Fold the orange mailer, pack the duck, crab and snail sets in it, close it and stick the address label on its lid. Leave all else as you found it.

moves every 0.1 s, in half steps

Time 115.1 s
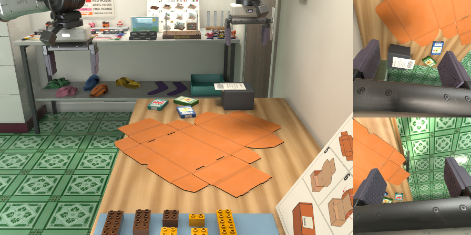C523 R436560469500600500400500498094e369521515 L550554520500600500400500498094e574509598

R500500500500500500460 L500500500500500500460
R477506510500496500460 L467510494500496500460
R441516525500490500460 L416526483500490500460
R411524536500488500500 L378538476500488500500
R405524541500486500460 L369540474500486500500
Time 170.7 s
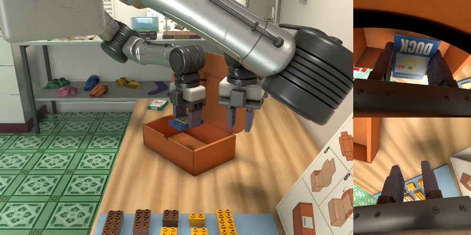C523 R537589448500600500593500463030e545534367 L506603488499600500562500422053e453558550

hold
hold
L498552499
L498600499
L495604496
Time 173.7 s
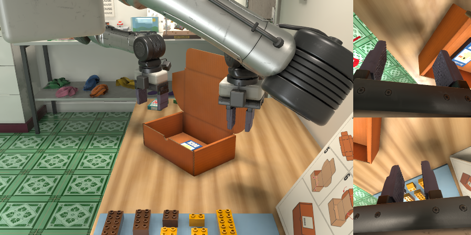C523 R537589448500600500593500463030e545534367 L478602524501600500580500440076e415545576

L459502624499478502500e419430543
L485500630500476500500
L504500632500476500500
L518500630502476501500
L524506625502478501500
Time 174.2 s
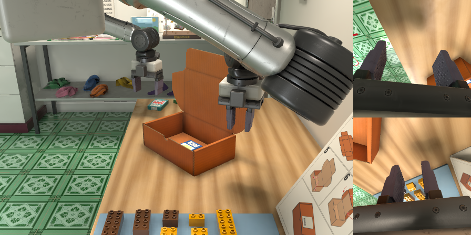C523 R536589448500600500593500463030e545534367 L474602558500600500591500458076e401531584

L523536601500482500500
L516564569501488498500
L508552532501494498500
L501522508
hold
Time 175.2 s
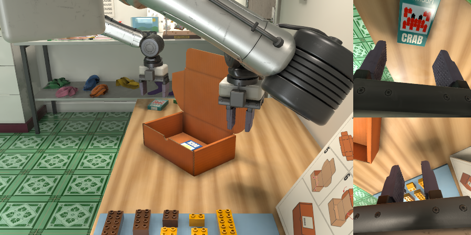C523 R537589448500600500593500463030e545534367 L478612574500600500595500468076e403533583

hold
hold
L509536528
L518568551
L514570540
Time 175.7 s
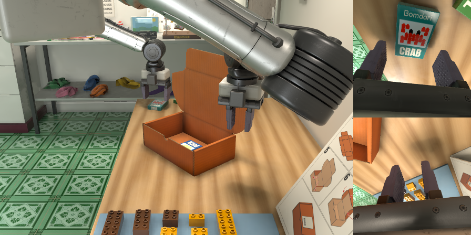C523 R536589448500600500593500463030e545534367 L479617578500600500595500468076e407536582

L506550515500498500500e523518490
L499526502e511508496
hold
hold
L500500500500500500470
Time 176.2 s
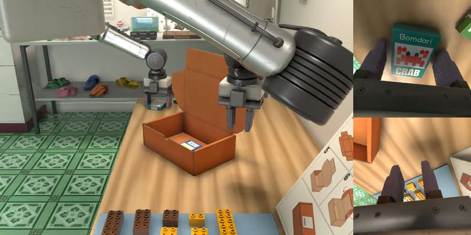C523 R537589448500600500593500463030e545534367 L481625581500600500595500468076e409539580

L500502500
hold
hold
hold
hold
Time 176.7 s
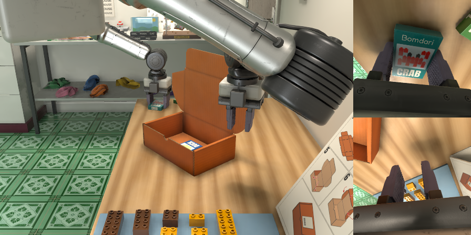C523 R537589448500600500593500463030e545534367 L481626581500600499595500468054e409539580

hold
hold
L500500500500500500491
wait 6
L500498503
hold
hold
hold
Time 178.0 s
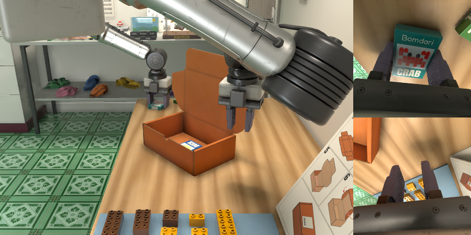C523 R537589448500600500593500463030e545534367 L481625582500600499595500468053e409539580

L500448497
L496400489500502500500
L489398460500508500500
L481428422500512500500
L474460389499516502500
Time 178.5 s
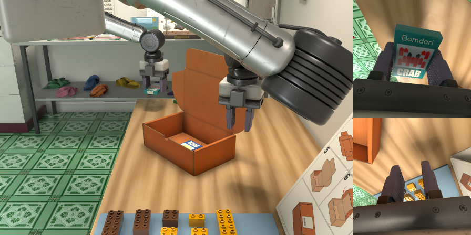C523 R537589448500600500593500463030e545534367 L478606570501600500593499463053e403531584

L471480376499518502500
L474488373500520500500e503516493
L481490374500520500500
L495492375499520502500
L513494376499520502500
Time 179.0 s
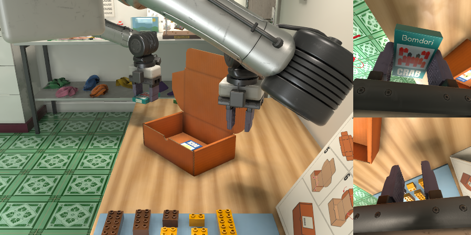C523 R536589448500600500593500463030e545534367 L473603537500600500584500446053e405537581

L534496378500522500500
L552498385500522500500
L566498394500520500500e602556447
L575500401500520500500e608546443
L581500403498520499500e607538435
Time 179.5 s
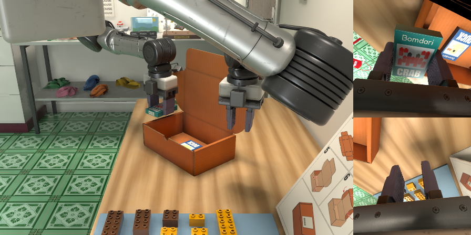C523 R537589448500600500593500463030e545534367 L489603508500600500573500431053e429553568

L581502401498520499500e605532428
L579500402500518500500e603524424
L576500410500518500500e593516426
L548500444
L516500480498504499500
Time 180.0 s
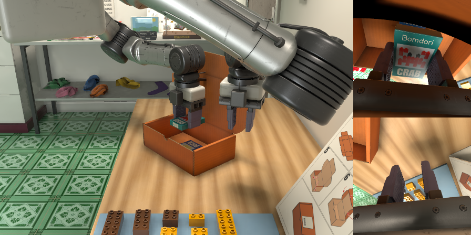C523 R537589448500600500593500463030e545534367 L506603487500600500563500422053e453558550

hold
L496500505500500500500
L500506500
L501544498
L500582500
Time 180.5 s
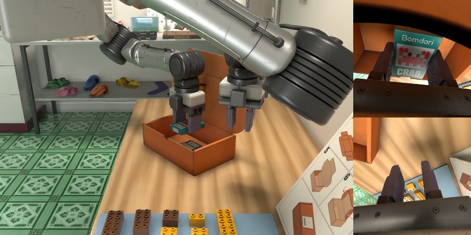C523 R537589448500600500593500463030e545534367 L506609488500600500562500422053e452559549

L497582500
L499562502
L500538503
L500518500500500500515
L500506500
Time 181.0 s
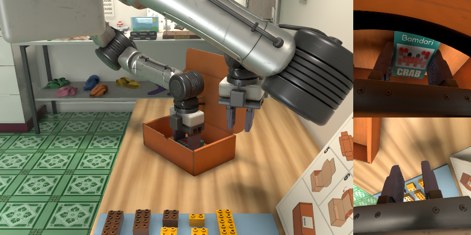C523 R537589448500600500593500463030e545534367 L506621488500600500562500422053e449563546

hold
hold
hold
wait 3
L500448500e510484516
L496400505500502500508e516470531
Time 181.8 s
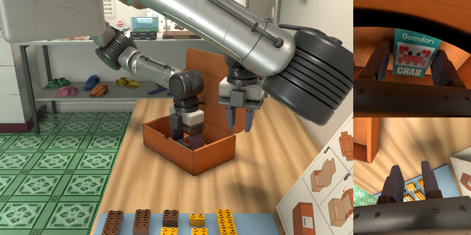C523 R536589448500600500593500463030e545534367 L505618487499600500562500422068e450562547

L480398530501512498500
L456430554500524500500
L431466578500534503500
L423490592502540501500
L419500599500544500500e411446588
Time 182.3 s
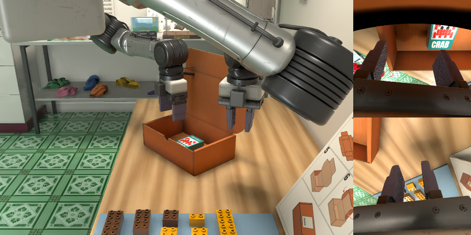C523 R537589448500600500593500463030e545534367 L496602500500600500546500411076e440552565

L419502599500544500500e408436582
L424502603500544500500e408432572
L436504608499544502500e411428562
L456502614500544503500
L481500621502542501500
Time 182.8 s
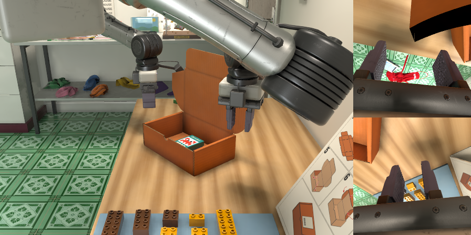C523 R536589448500600500593500463030e545534367 L476602531500600500503500400076e417534583

L510500621500540500500
L531500620500538500500
L548500616500534500500
L557500611500532500500
L561500609501530498500
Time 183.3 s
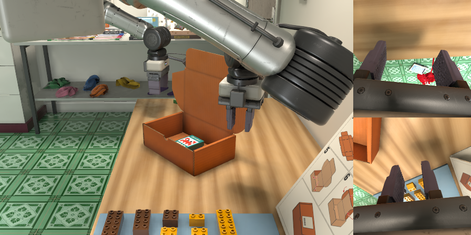C523 R537589448500600500593500463030e545534367 L484602562499600499470499405076e414524588

L560500610501530498500
L559500612500530500500e546490501
L558506606500530500500
L547536585503524500500
L530564555503516500500
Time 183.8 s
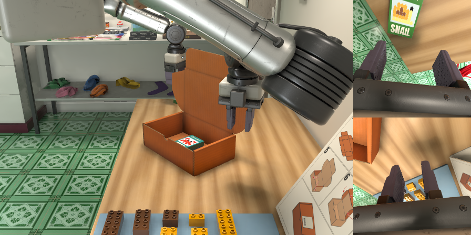C523 R537589449500600500593500463030e545534367 L500605590500600500447500415076e426524587

L512552523
L503522505
hold
hold
hold
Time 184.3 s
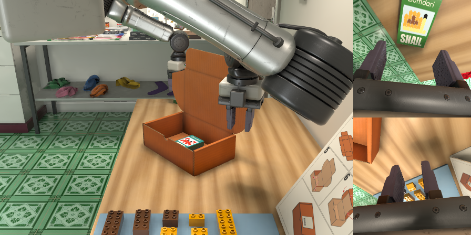C523 R537589448500600500593500463030e545534367 L501612594500600500444500417076e430527585

hold
hold
hold
hold
L524536483500506500500
L542568470500508500500
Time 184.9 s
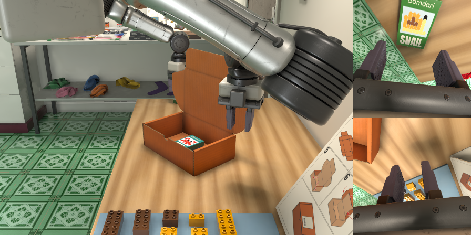C523 R536589448500600500593500463030e545534367 L502612593500600500444500417076e432529584

L537572471500506500500
L514552489
L499526502
hold
hold
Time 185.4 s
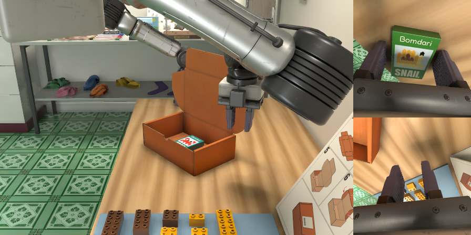C523 R536589448500600500593500463030e545534367 L507626589500600500441500419076e439536578

L501500498500500500470
L500500500
hold
hold
hold
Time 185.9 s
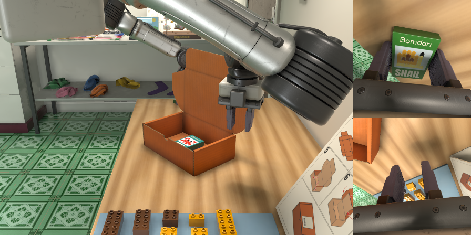C523 R537589448500600500593500463030e545534367 L507626589500600500441500419056e439536578

hold
hold
hold
L500500500500500500492
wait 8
L500500503
hold
hold
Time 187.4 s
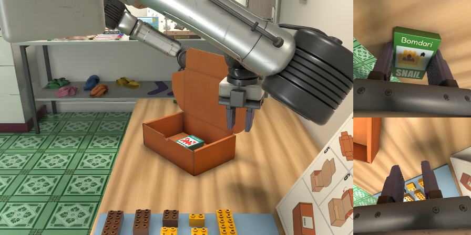C523 R537589448500600500593500463030e545534367 L507626589500600500441500419053e439536578

hold
L500446497e483466525
L493398489498498499500e462442544
L474398466500488500500
L450430431499480502500
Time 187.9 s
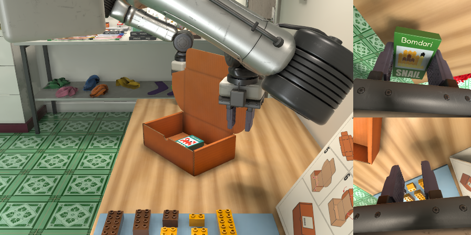C523 R537589449500600500593500463030e545534367 L504608585500600501445501416053e432527584

L434464403499474502500
L426484394499468502500
L426490391499466502500
L426492394497468500500
L429494391498468499500e464508499
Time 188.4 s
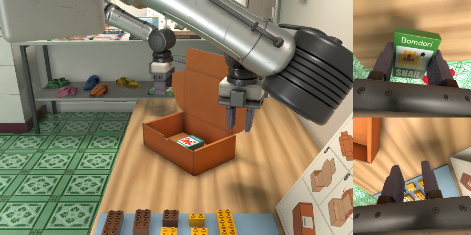C523 R537589448500600500593500463030e545534367 L485604557500600500471500404053e417526587

L433494389500466500500
L451492383499462502500
L471494376499458502500
L503496376499454502500
L531498379500452500500
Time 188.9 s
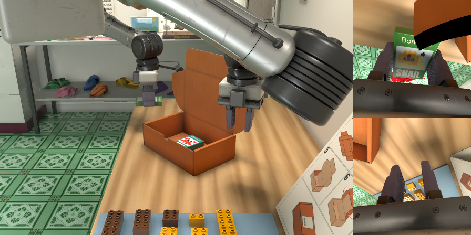C523 R536589448500600500593500463030e545534367 L478603526499600500509500400053e419536582

L558500387500452500500
L576502394498454499500e595564430
L582502399498456499500e596556423
L583500400500456500500e592552415
L581502401500454500500e586550407
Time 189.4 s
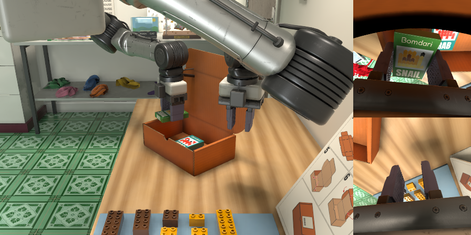C523 R537589448500600500593500463030e545534367 L498603498499600500549500413053e443553563

L576500407500458500500e576540410
L547500443500474500500e545522441
hold
L497500503
hold
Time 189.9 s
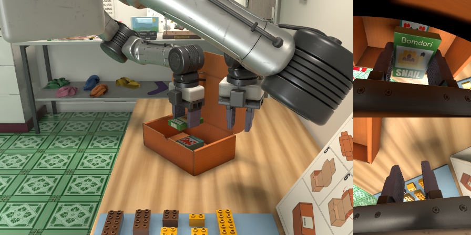C523 R536589448500600500593500463030e545534367 L506603488499600500562500422053e453558550

L501506498
L501536498
L500566500
L499566502
L500546500
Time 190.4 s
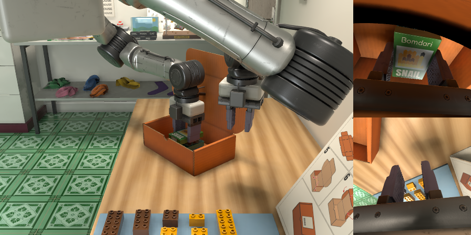C523 R536589448500600500593500463030e545534367 L506615488499600500562500422053e451561548

L502526501
L500514500501500498515
L500506500
hold
hold
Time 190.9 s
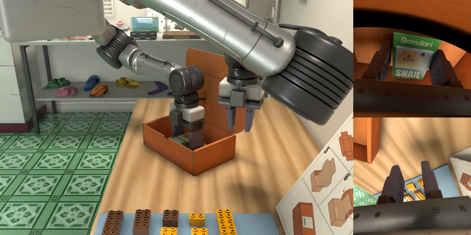C523 R537589448500600500593500463030e545534367 L506618488500600500562500422063e450562547

hold
hold
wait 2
R501484506499486502500 L499448502e509484518
R501468511499470502500 L494400508500504497462e511470534
R505458517500464500500 L475400537499520489500e483460566
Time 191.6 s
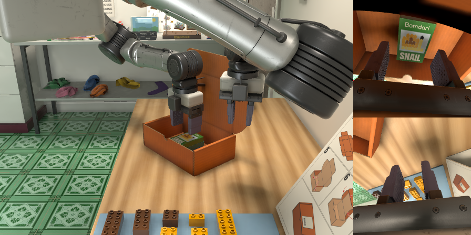C523 R537584450500600500597500476030e546532369 L505604489502600500560498420068e451559550

R503460515500464500500 L448428564496538479500
R499464514500464503500 L428448583496550473500
R502468517500464503500 L423456589497554472500
R509470518500466500500 L425460589496554471500
R512474520500466500500 L427462587496556471500
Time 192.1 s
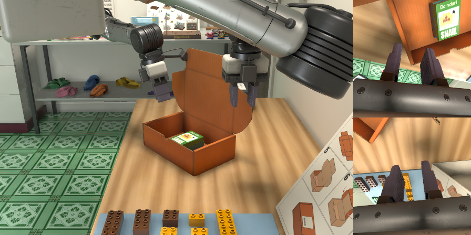C523 R538576453499600500600501506030e550527373 L489592508523597491521486403033e427543576

R511482524500464500500 L424462588497556469500e357388575
R513486526499464502500 L434462585497556469500
R517488527500466500500 L464464573495560468500
R520492529500466500500 L498470560494562467500
R521496528500466500500 L529476547495558468500
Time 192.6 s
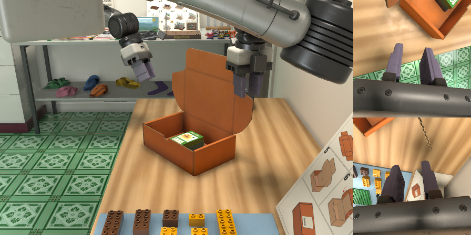C523 R542572460499600499593502537030e553524380 L476583529540587470464485408030e397516589

R520496529500468500500 L547482538497554469500e508462512
R518498525500472500500 L554484531496552471500
R518498525500472500500 L557484528497550472500
R515500523500476500500 L551486523497544475500
R509498515500486500500 L530492511497526485500
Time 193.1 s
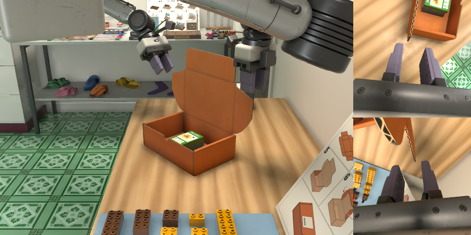C523 R547572468499600498579502562030e555523387 L491578538542574447423498436030e402511591

L510498503499510494500
L498500499
L498500499
hold
hold
R500518500 L506512489
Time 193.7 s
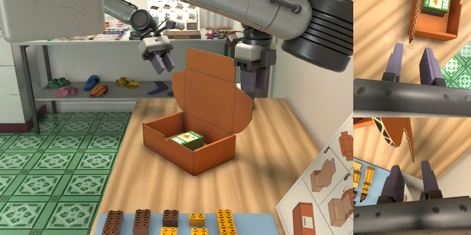C523 R547572468499600498578502562030e555523387 L491578538541573446422498438030e403511591

R503544503500498500500 L516532477500498500500
R503556503 L522542469
R500552500500498500470e493518502 L521540471500498500470
R498536499e496510502 L515526481
R500516500
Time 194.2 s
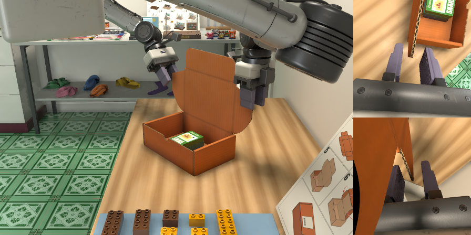C523 R547583468498600498577502563030e553527388 L495586532542573446422498437030e411518590

L501502498
hold
L500500500
hold
hold
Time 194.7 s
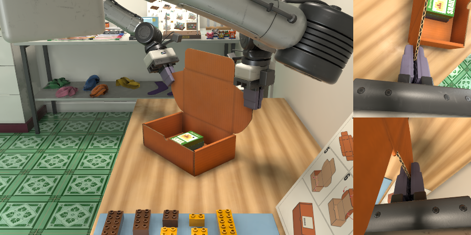C523 R547584468499600499577502563002e553527388 L496587531542573447423498437003e411518590

hold
R495500496501512498500 L495500496501490498500
R486500491503528497500 L489500488501472498500
R477500487501542498500 L482500481501460498500e453536485
R474500487500550500500 L482500478500452500500e446556474
